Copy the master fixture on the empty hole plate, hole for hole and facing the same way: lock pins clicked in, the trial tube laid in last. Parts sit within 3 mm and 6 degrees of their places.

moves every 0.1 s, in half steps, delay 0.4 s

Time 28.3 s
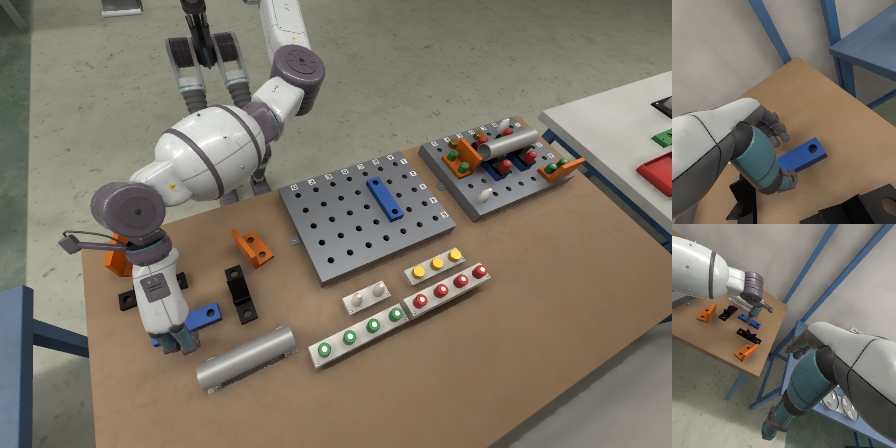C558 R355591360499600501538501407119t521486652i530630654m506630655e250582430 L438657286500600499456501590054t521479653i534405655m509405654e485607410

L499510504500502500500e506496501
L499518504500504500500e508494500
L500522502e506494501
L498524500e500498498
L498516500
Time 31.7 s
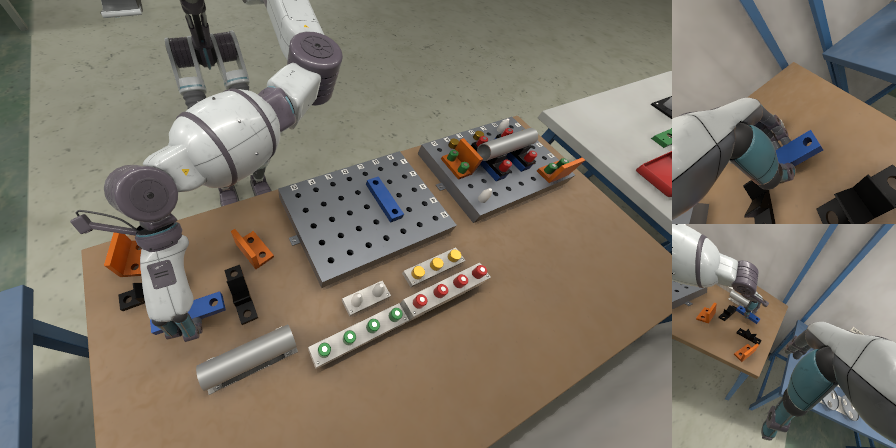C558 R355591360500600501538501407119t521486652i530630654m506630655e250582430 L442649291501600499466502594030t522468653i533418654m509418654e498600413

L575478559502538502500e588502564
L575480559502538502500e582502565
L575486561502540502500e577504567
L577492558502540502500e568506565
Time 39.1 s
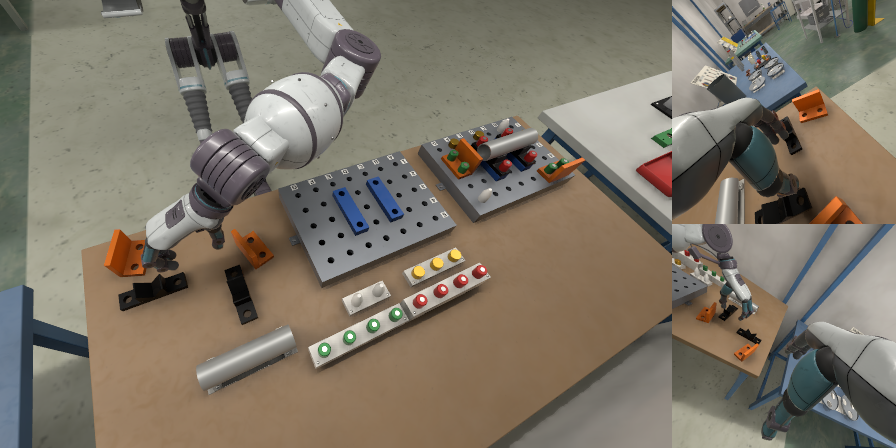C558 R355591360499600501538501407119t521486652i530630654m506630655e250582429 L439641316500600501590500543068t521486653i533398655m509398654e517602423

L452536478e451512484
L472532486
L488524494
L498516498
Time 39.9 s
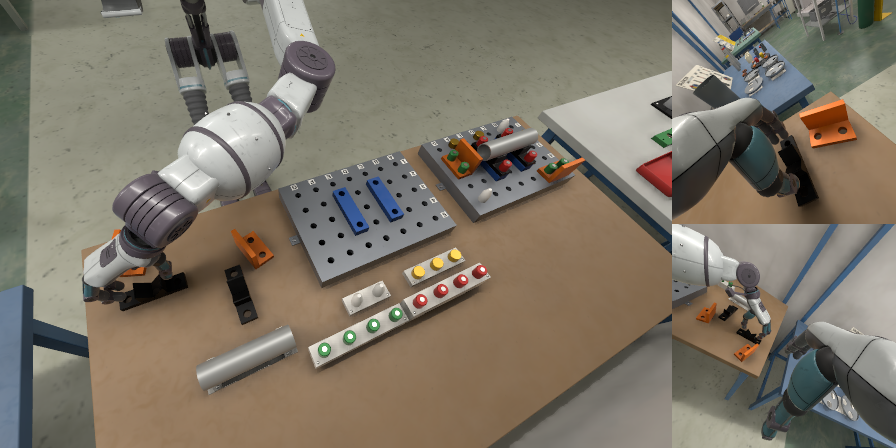C558 R355591360499600500538501407119t521486652i530630654m506630655e250582429 L415653304501600500590499543068t521486653i533398655m509398654e491605411

L502508500
L502514500
L502520500
L502522500
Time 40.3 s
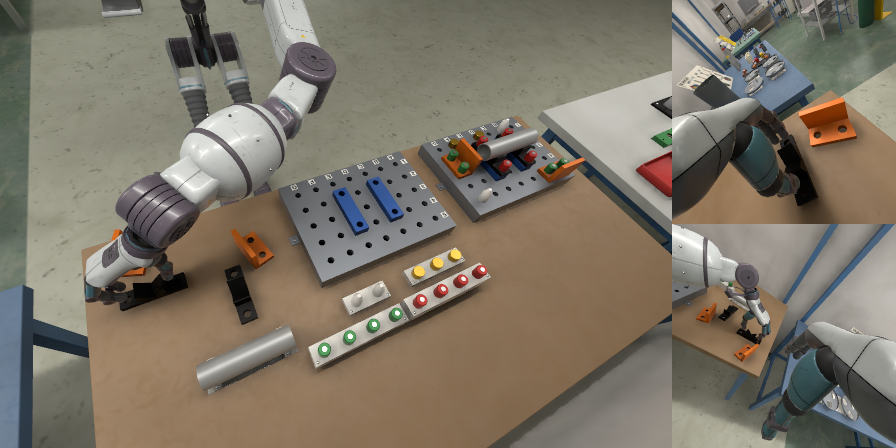C558 R355591360499600501538501407119t521486652i530630654m506630655e250582430 L415653304501600499590500543068t521486653i533398655m509398654e491606411

L500518500
L500510500
L500504500
hold
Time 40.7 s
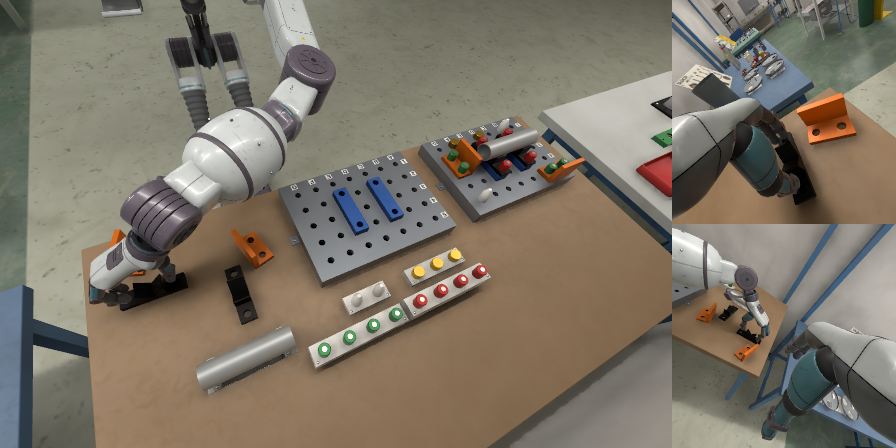C558 R355591360499600501538501407119t521486652i530630654m506630655e250582430 L416657304501600499590500543068t521486653i533398655m509398654e491608412

hold
hold
Lt500494500i500503500m500503500
Lt500493500i500505500m500505500
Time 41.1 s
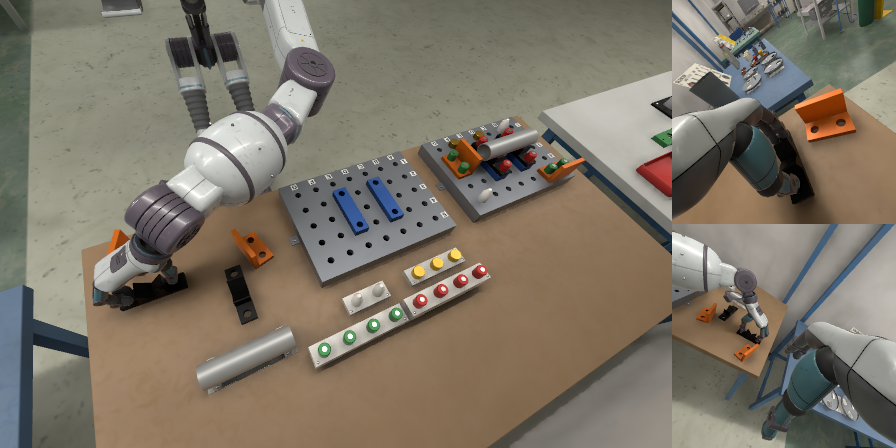C558 R355591360499600501538501407119t521486652i530630654m506630655e250582430 L416659304501600499590500543068t521486653i533398655m509398654e491609412

Li500505500
Lt500496500i500505500m500505500
Lt500497500i500505500m500505500
Lt500497500i500505500m500505500
Lt500497500i500501500m499500500
Lt500497500i500502500m500502500
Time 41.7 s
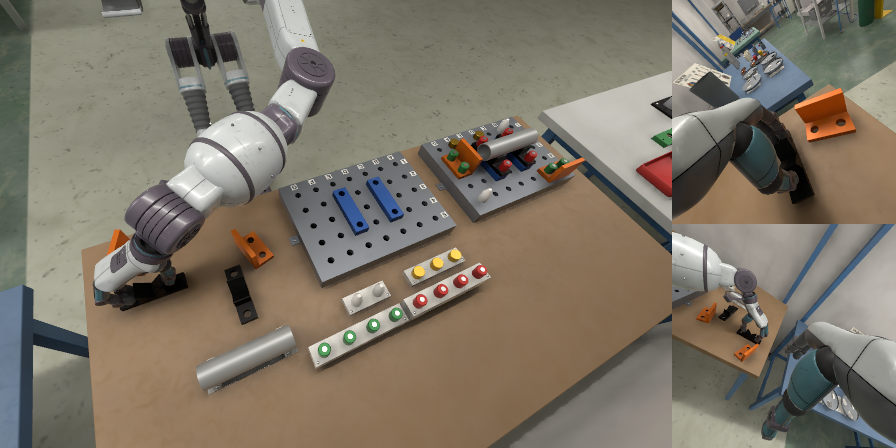C558 R355591360499600501538501407119t521486652i530630654m506630655e250582430 L416659304501600499590500543057t522480653i533403655m509402654e491609412

Lt501485498i499508499m500508498
Lt502474494i499514497m500514496
L500496500t502470493i499516497m499515496
L500486500t502469492i499517496m499517495
L507470505500498500500
L521448512500494500500
L544436521498486500500e566468518
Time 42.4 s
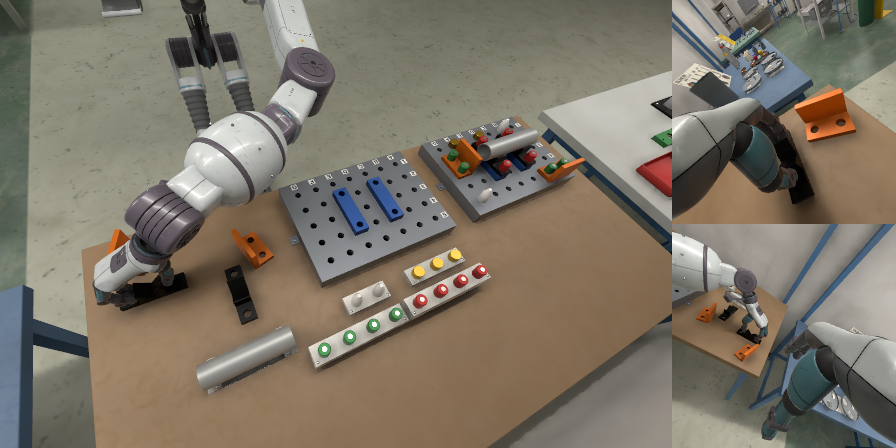C558 R355591360499600501538501407119t521486652i530630654m506630655e250582430 L416659304501600499590500543049t522476653i533407655m509407654e491609412

L566428530498476500500e593464532
L585432538500472502500e604468542
L589436541500470502500e603470548
L592442543500468500500e598470554
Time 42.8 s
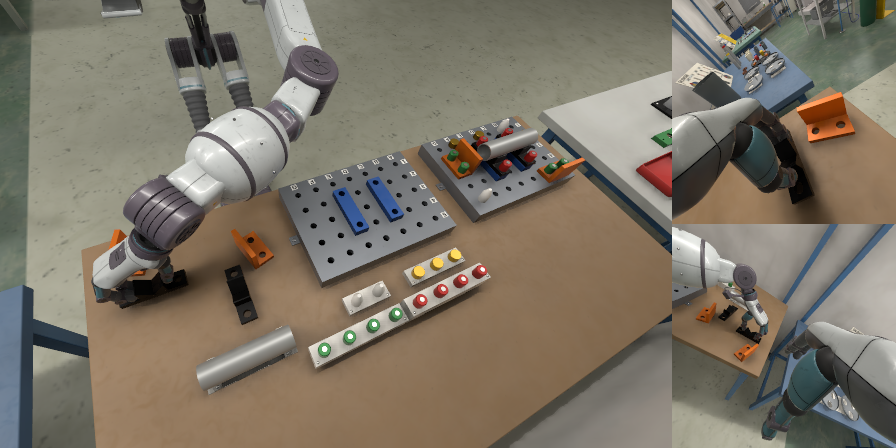C558 R355591360499600501538501407119t521486652i530630654m506630655e250582430 L418654305501600500589499545048t521476653i534408654m509407654e494607413

L592448545500468500500e593472557
L598458545500466502500e590476562
L601478549502466502500e587484568
L603490548502464500500e582488572
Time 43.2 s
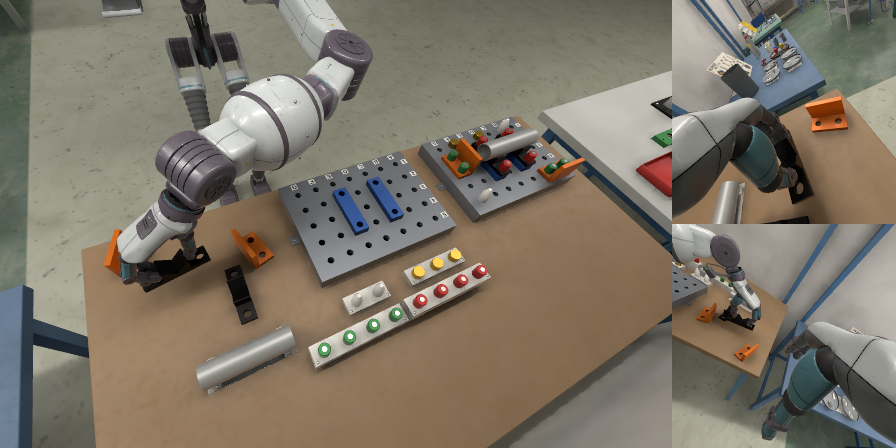C558 R355591360500600501538501407119t521486652i530630654m506630655e250582430 L433641312501600499579500561048t521476653i534408654m509408654e514601421

L603496548500464500500e576490573
L603494548500464500500e570488572
L603494548500464500500e564492574
L601494549502466500500e558494573
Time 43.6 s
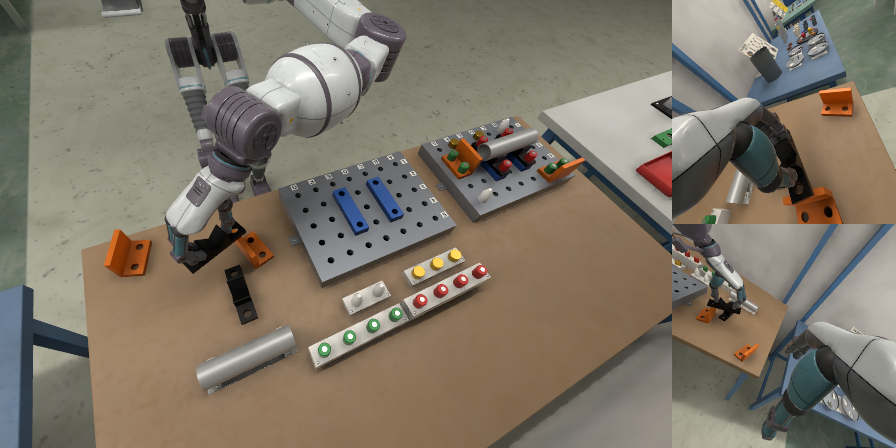C558 R355591360500600501538501407119t521486652i530630654m506630655e250582430 L453634322500600498562501578048t521476653i534408654m509408654e534596434

L603494548502466500500e554490574
L603494548500464500500e550490575
L603494548500464500500e546492576
L602494551502464500500e542492575
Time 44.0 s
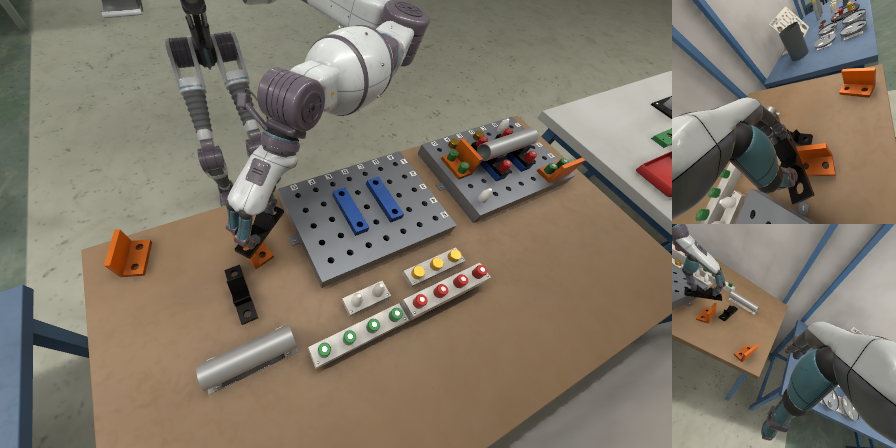C558 R355591360500600501538501407119t521486652i530630654m506630655e250582430 L475633332500600498539502592048t521476653i534408654m509408654e549595450

L603494548502464500500e537494574
L601494549500464500500e532490571
L601494549500464500500e531490573
L601496549500466498500e526494568
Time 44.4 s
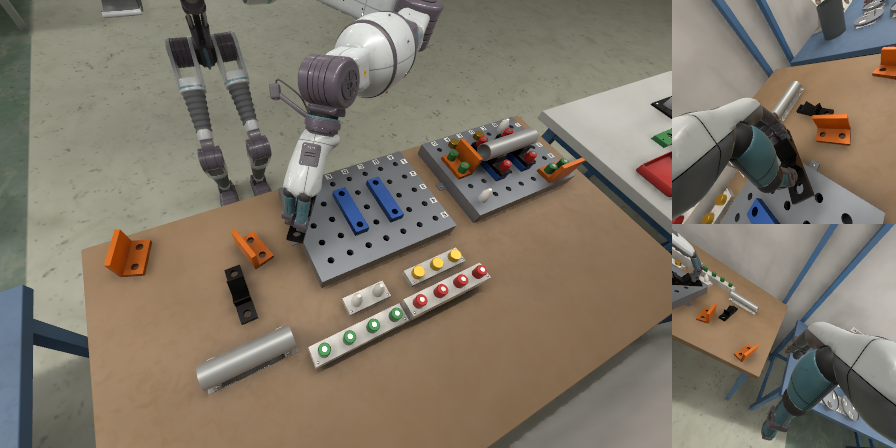C558 R355591360500600501538501407119t521486652i530630654m506630655e250582430 L496633343500600498514502599048t521476653i534408654m509408654e560594467

L601500549502466498500t504469492i498516497e520500563
L596506546502466500500e517498558
L587510542500468500500e514500552
L569520534502476500500e512500544
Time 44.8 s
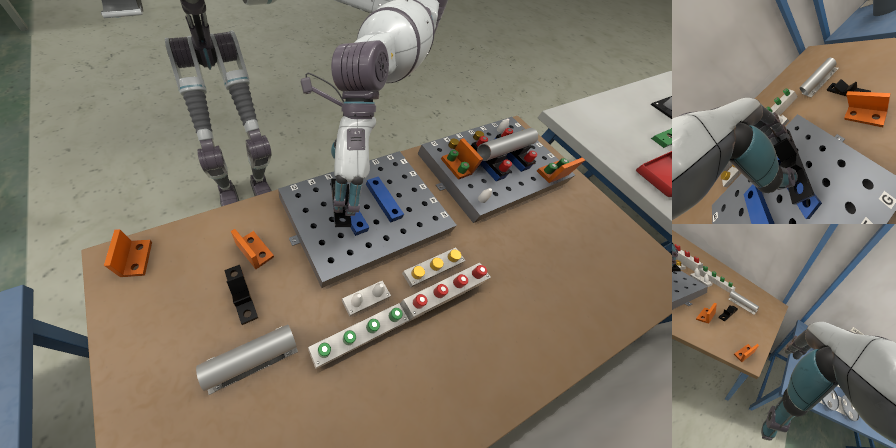C558 R355591360500600501538501407119t521486652i530630654m506630655e250582430 L518633353499600498488502599048t521476653i534408654m509408654e567592482

L548522524500484498500
L528524514502490498500
L512520506
L502510502500498500500
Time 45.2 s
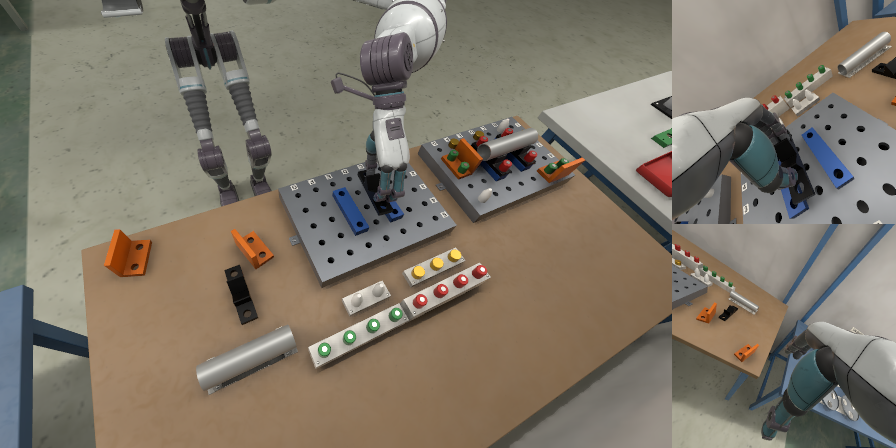C558 R355591360499600501538501407119t521486652i530630654m506630655e250582430 L538635363500600499464501593048t522476653i533408654m509408654e571593496

L498502500
hold
hold
hold
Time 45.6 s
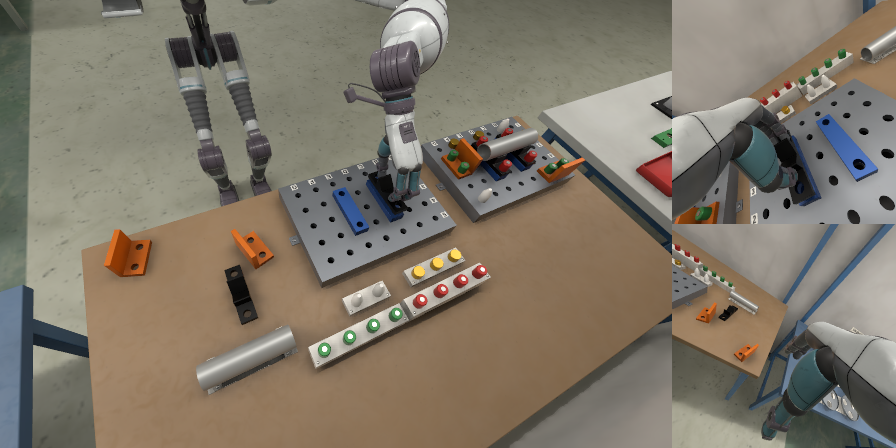C558 R355591360499600501538501407119t521486652i530630654m506630655e250582430 L546641367500600499456501590048t522476653i533408654m509408654e572594500

L500500502502502502500
L500504502505504503500t502469492m499515496
L500506500505502503500
L500506500
L500504500
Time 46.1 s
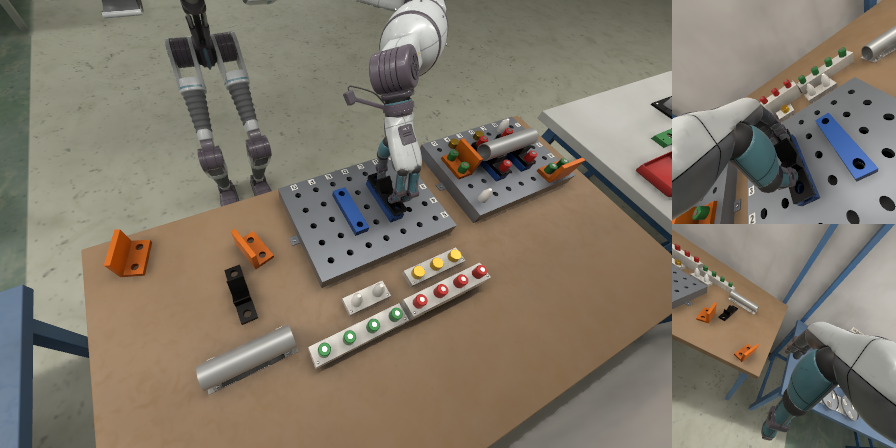C558 R355591360499600501538501407119t521486652i530630654m506630655e250582429 L545641367500600499456501590048t522476653i533408654m509408654e572594500

hold
L498498502
hold
L500498500
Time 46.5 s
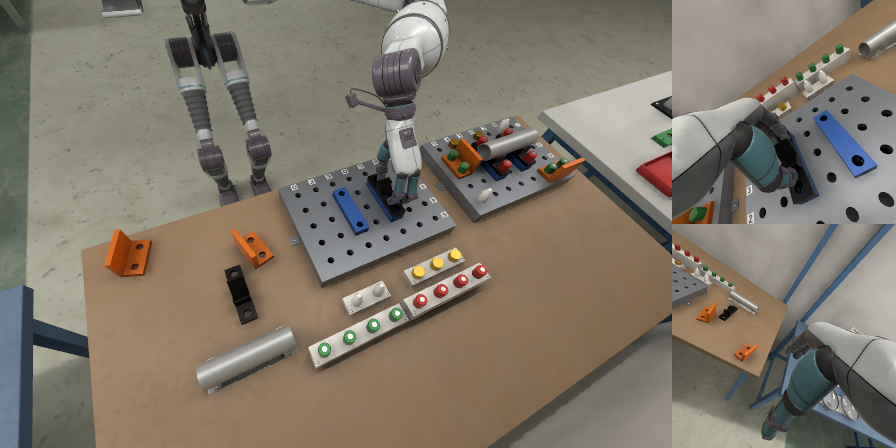C558 R355591360499600501538501407119t521486652i530630654m506630655e250582429 L546643367498600501457498590048t522476653i533408655m509408654e572595499

hold
L500502500t500476495i499512498m500511497
Lt500492499i500504499m500504499
Lt500501500i500499500m500499500
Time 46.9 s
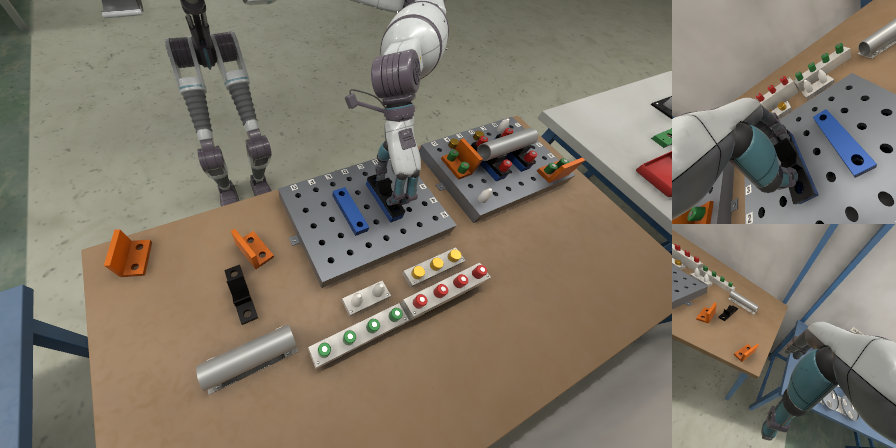C558 R355591360499600501538501407119t521486652i530630654m506630655e250582429 L545644367499600501457498590048t522476653i533408654m509408654e572595500

hold
Li500499500m500499500
Lt500501500
Lt500502500i500497500m500497500
Lt500507500i500493500m500493500
L500500500t500508500i500491500m500491500
Lt499506500i500495500m500495500
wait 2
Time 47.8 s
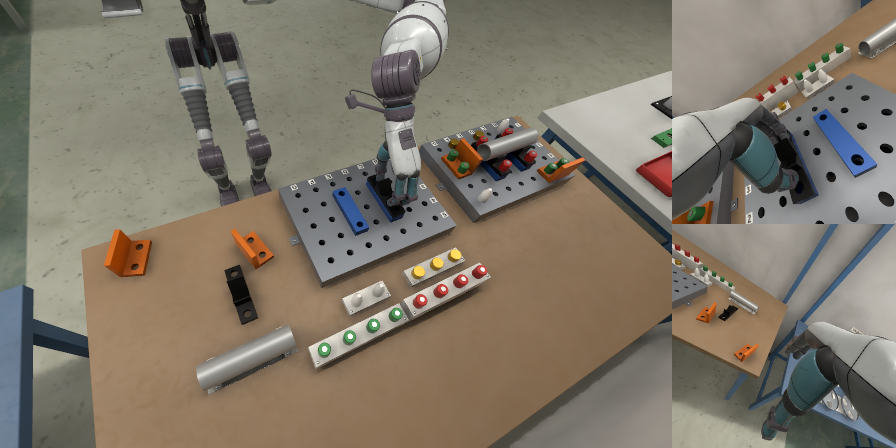C558 R355591360499600501538501407119t521486652i530630654m506630655e250582429 L545644367499600501457498590054t522479653i533405655m509405655e572595499

L500498500
L500488500
L498474498
L488460492
L473454481
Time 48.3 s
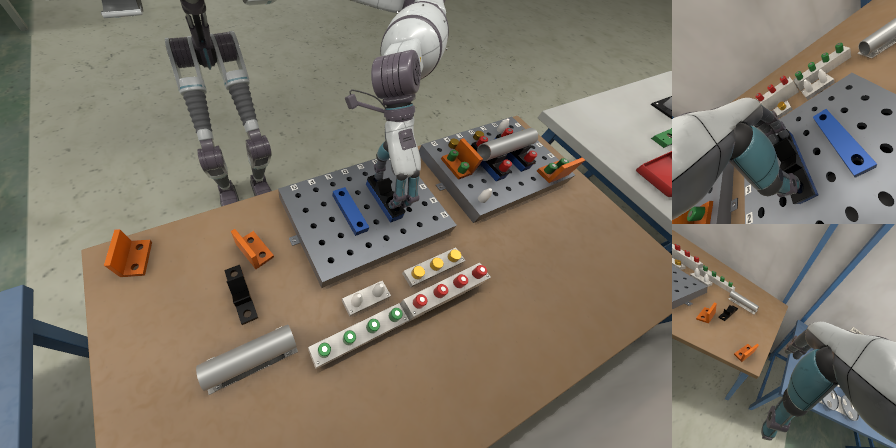C558 R355591360499600501538501407119t521486652i530630654m506630655e250582429 L545644367498600501457498590069t521487653i533397655m509397655e572595499

L448460462e488480447
L428474445
L414488435
L411500434
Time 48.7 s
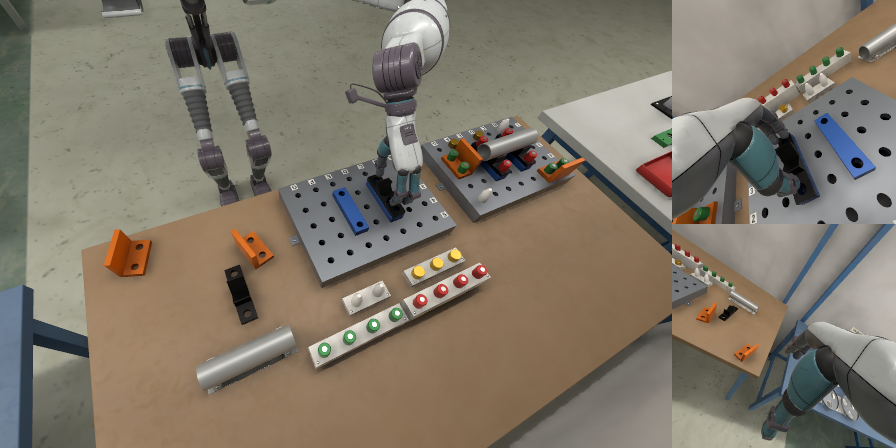C558 R355591360499600500538501407119t521486652i530630654m506630655e250582429 L545639366498600501457498590069t521487653i533397655m509398655e572594498

L411506434498500498500e461502408
L409508434e460498415
L409506434
L410508436
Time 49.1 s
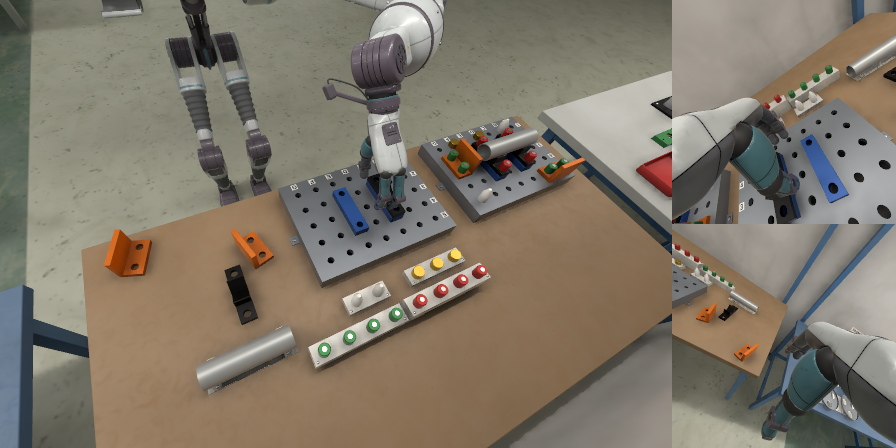C558 R355591360499600500538501407119t521486652i530630654m506630655e250582429 L531633356498600501457498590069t521487653i533397655m509398655e568592484

L411508434e446504416
L411510434e443500419
L409508434498500498500e439500421
L410508436e433502421
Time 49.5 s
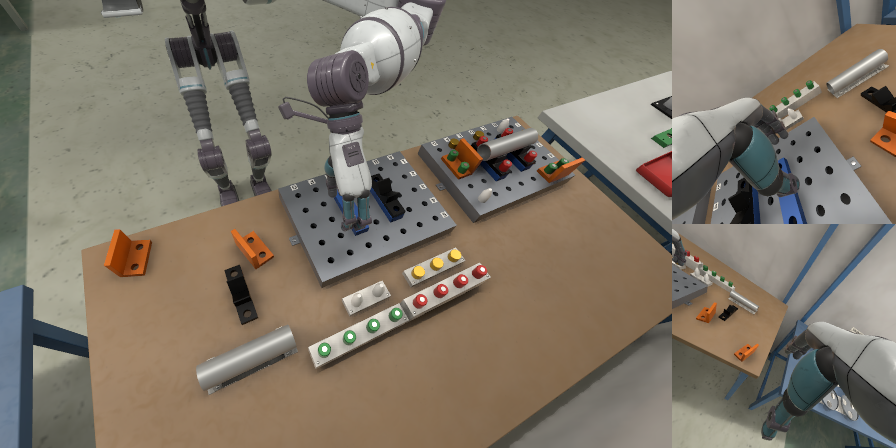C558 R355591361499600501538501407119t521486652i530630654m506630655e250582429 L513635342499600501457499590069t521487653i533397655m509398655e559592465

L410508436498498498500e430504426
L412510436e426504428
L414514437e426508435
L419522440e427508441
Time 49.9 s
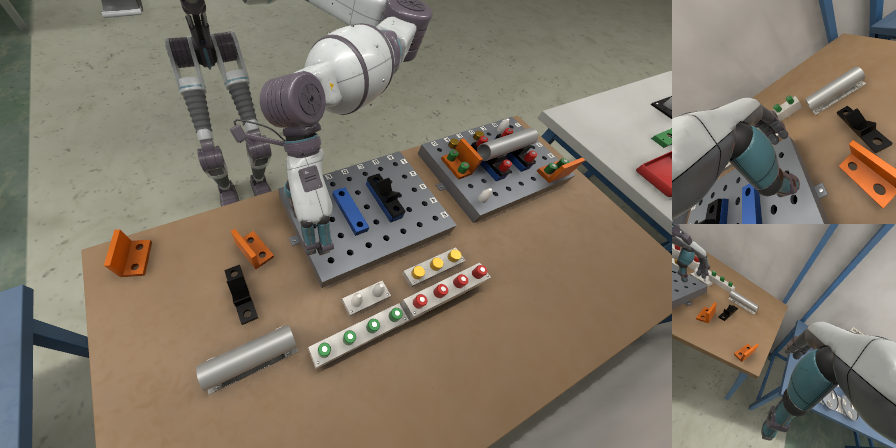C558 R355591360499600501538501407119t521486652i530630654m506630655e250582429 L494636328499600501457499590069t521487653i533397655m509398655e547593448

L431538450e436516453
L444552461e447524465
L461554472496500499500e462528478
L473548481e475526487
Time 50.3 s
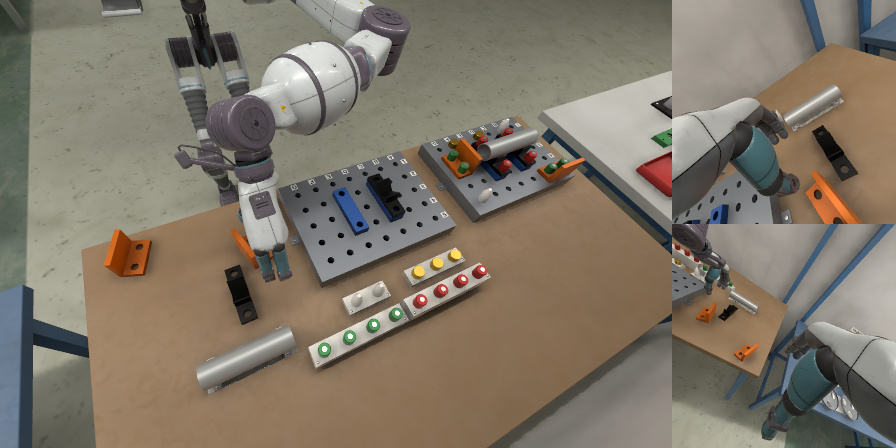C558 R355591360499600501538501407119t521486652i530630654m506630655e250582429 L476639315500600501456499590069t521487653i533397655m509398655e531593432

L490536490e489520496
L495524497e496512499
hold
L502504502
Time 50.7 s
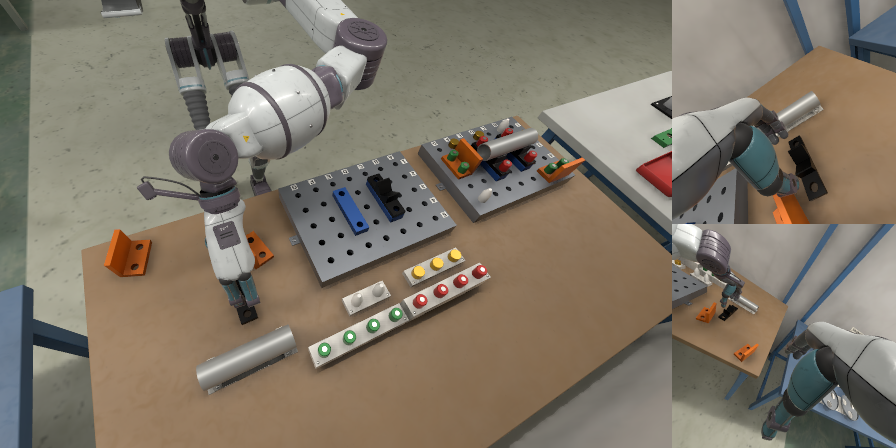C558 R355591360499600501538501407119t521486652i530630654m506630655e250582429 L463648305500600500456500590069t521487653i533397655m509398655e519597423

L502500502
hold
L500500500
L500508500
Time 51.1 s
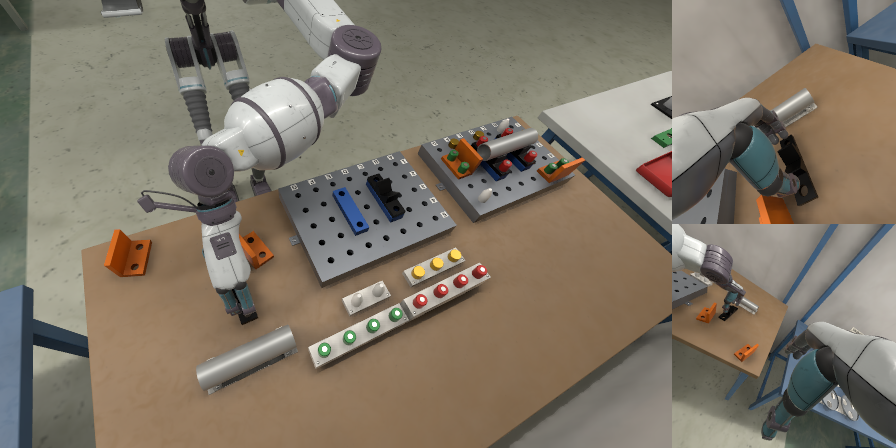C558 R355591360499600500538501407119t521486652i530630654m506630655e250582430 L462653304500600499456501590069t521487653i533397655m509398655e517600423

L500516500502502502500
L500522500
L500522500
L500518500
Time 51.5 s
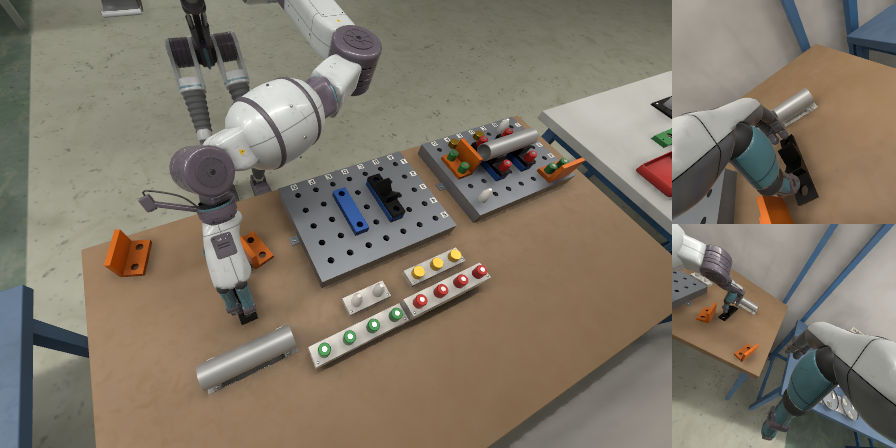C558 R355591360499600501538501407119t521486652i530630654m506630655e250582430 L462653304500600499456501590069t521487653i533397655m509398655e518600423

L500510500
L500504500
hold
hold
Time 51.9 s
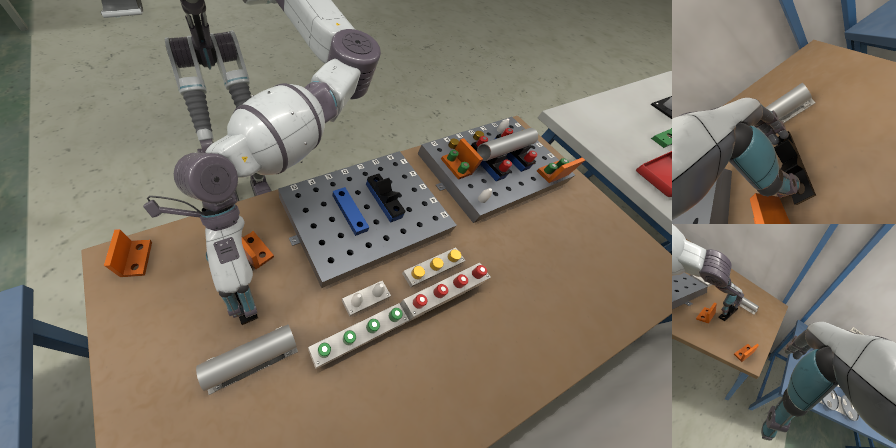C558 R355591360499600501538501407119t521486652i530630654m506630655e250582430 L462658304500600500457500590069t521487653i533397655m509398655e517603423

hold
Lt500495500i500503500m500504500
Lt500493500i500505500m500505500
Li500505500m500505500
Lt500496500i500505500m500505500
Lt500497500i500505500m500505500
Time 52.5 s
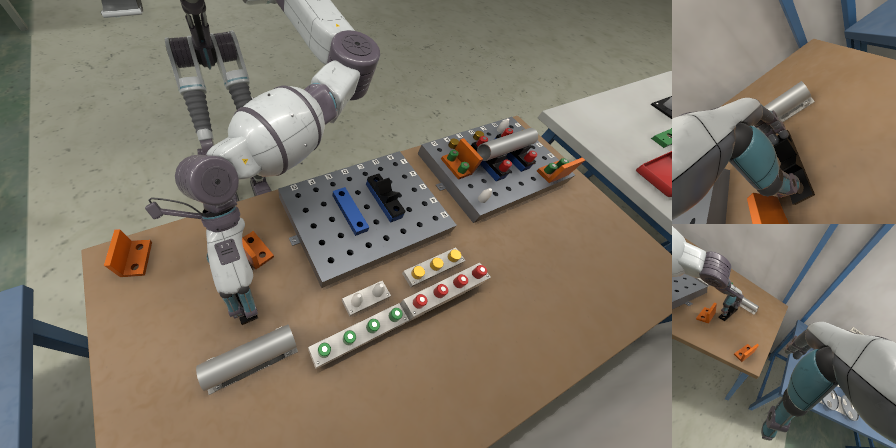C558 R355591360499600501538501407119t521486652i530630654m506630655e250582430 L462659304500600500457500590069t521487653i533397655m509398655e517603423

Lt500497500i500505500m500505500
Lt500496500i500505500m500505500
Lt500501500i501500500m500501500
Lt501489498i500505499m500505498
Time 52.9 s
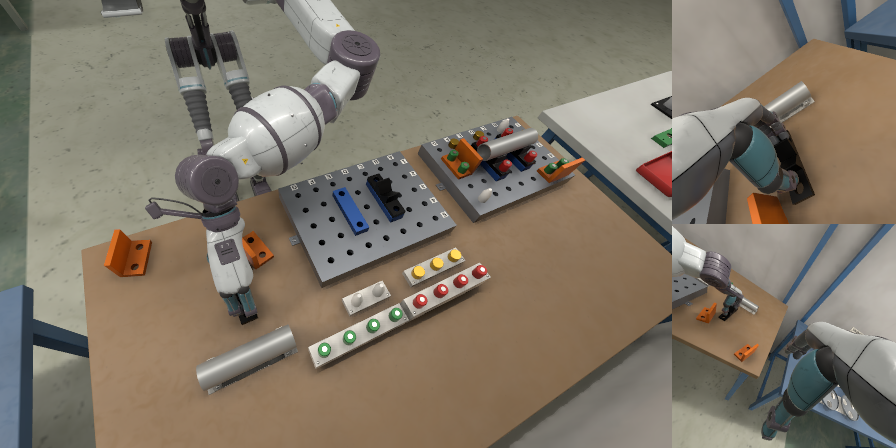C558 R355591360499600501538501407119t521486652i530630654m506630655e250582430 L462659304500600500457500590057t521480653i533403655m509404655e517603423

Lt502477495i499511498m499511496
Lt502468492i498515497m499515495
Lt502470493
L500494500t503469493i499517497m500517496
L500486500
L502468502
L505444505e508466498
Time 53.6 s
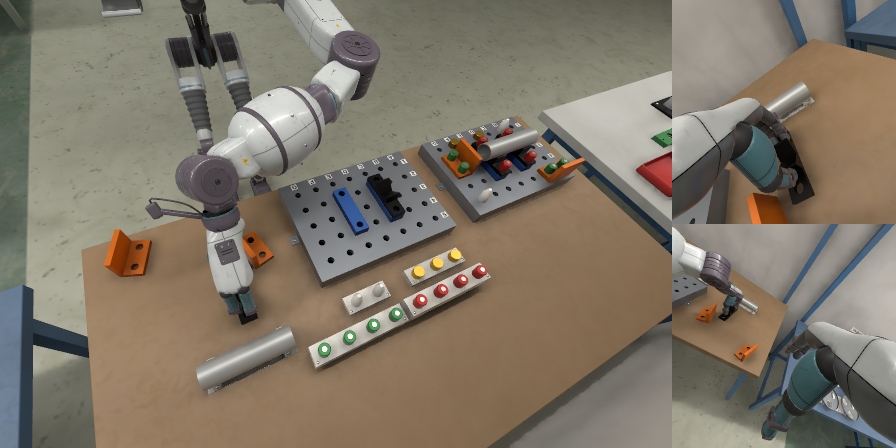C558 R355591360499600501538501407119t521486652i530630654m506630655e250582430 L462659304500600500457500590048t521476653i533407654m509408654e517603423

L510422508
L515404513
L523410519
L535430529e538468524
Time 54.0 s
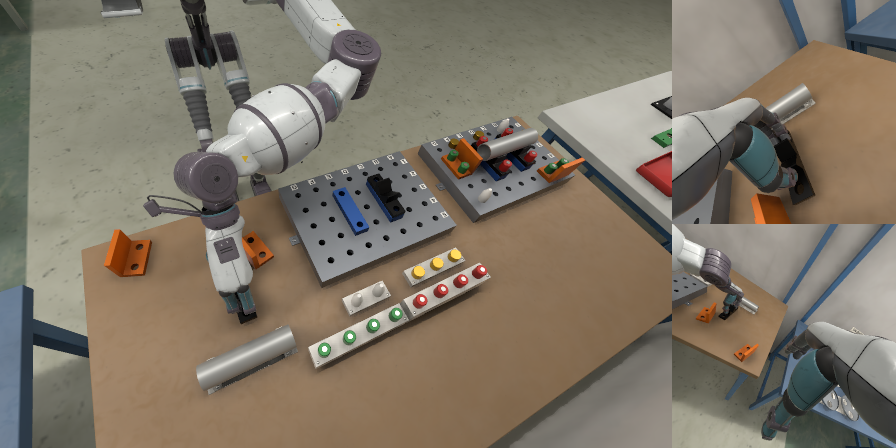C558 R355591360499600501538501407119t521486652i530630654m506630655e250582430 L462655304500600500457500590048t522477653i534408655m510408655e518603423

L553456543e554478537
L571470558e569486552
L583480567e578492564
L586488573500500500500e580500574
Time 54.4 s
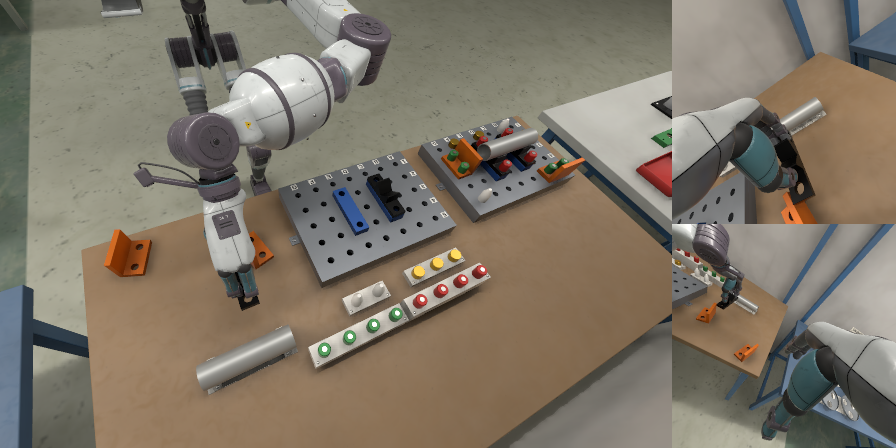C558 R355591360500600501538501407119t521486652i530630654m506630655e250582430 L466638307500600499457500590048t522477653i534408655m510408655e522594425

L586490573e577500579
L586494573e571500578
L586496571e568500583
L586496571e562500582
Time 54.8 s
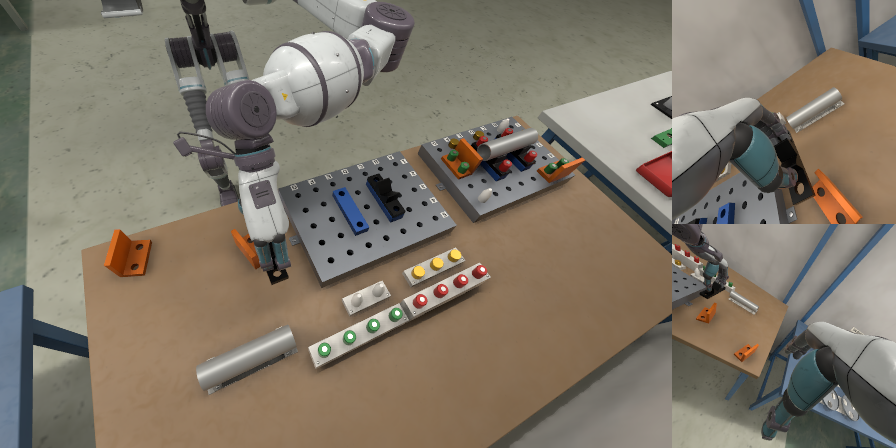C558 R355591360500600501538501407119t521486652i530630654m506630655e250582430 L481634320500600499457501590048t522477653i534408655m510408655e535591435

L586496571e559498587
L586502571e552502587
L581506568e546502584
L571512560e538504578
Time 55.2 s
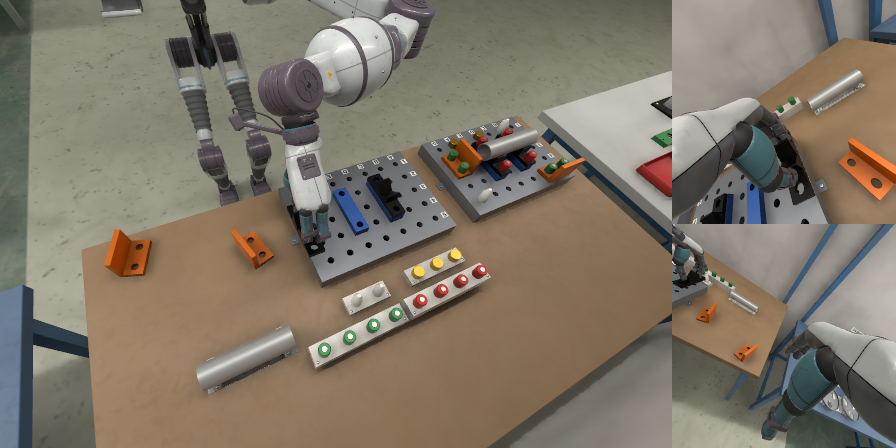C558 R355591360500600501538501407119t521486652i530630654m506630655e250582430 L498633335500600499457501590048t522477653i534408655m510408655e551592452

L556518547e529504563
L539524534e518508545
L523524519502498500500e510508524
L510518508e505506511
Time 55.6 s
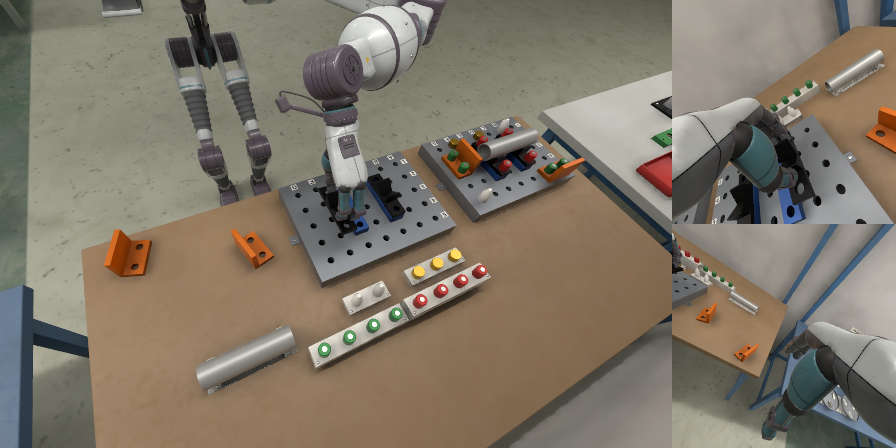C558 R355591360500600501538501407119t521486652i530630654m506630655e250582430 L515635350500600499457501590048t522477653i534408655m510408655e562593471

L500510502
hold
hold
hold
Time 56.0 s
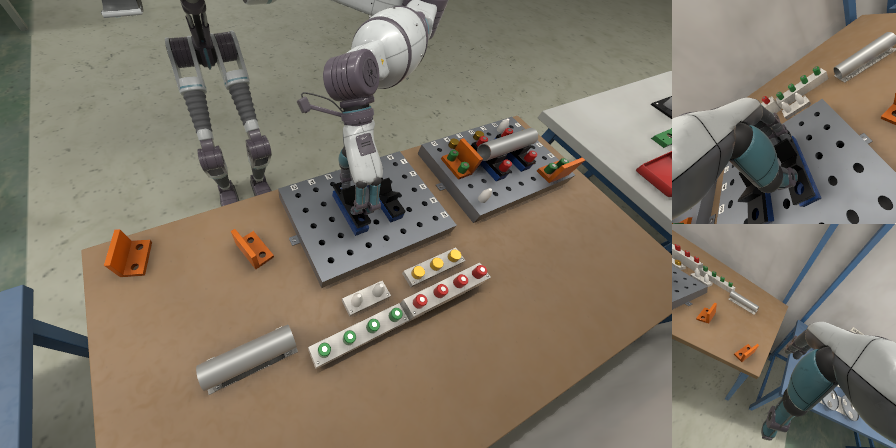C558 R355591360499600501538501407119t521486652i530630654m506630655e250582430 L523640356500600500457500590048t522477653i534409655m510408655e566594481

hold
L500500500
L500504500502500502500
L500508500
L500506500
L500502500
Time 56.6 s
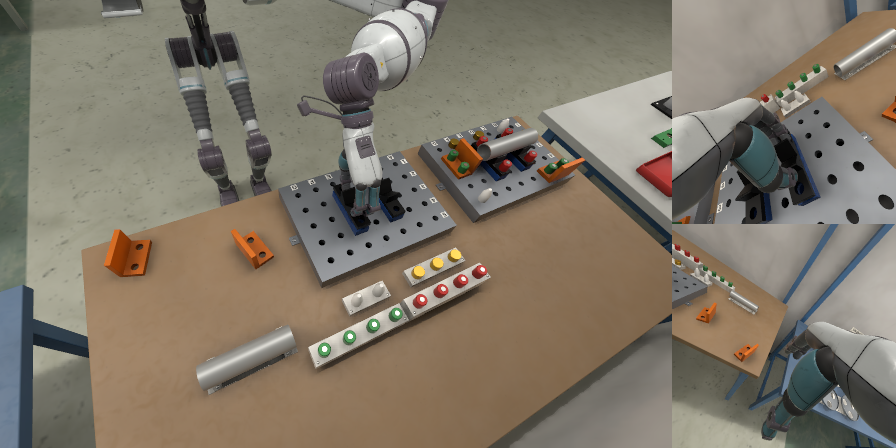C558 R355591360499600501538501407119t521486652i530630654m506630655e250582429 L523641356500600500456500590048t522477653i534409655m510408655e566595481

L500498500
hold
hold
L500502502t502475495i498512498m499512496
